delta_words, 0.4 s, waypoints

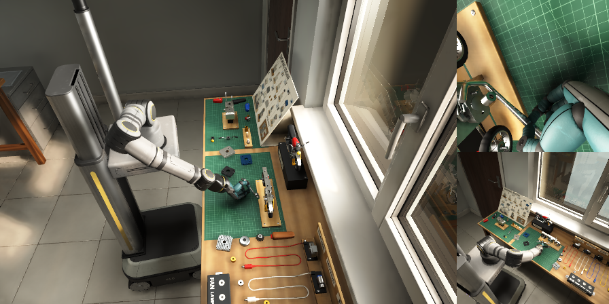R 40 950 811, 90 9 43, -6 100 -8, 0, tips 15 29 90, 16 45 92, 5 38 53. Base. Camera 998, -3 68 73, 100 5 0

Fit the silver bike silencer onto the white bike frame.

R right 35 down 7 away 1 tipaway 5 cw 21 tipleft 5 close 1t501505498i501494497m500500500
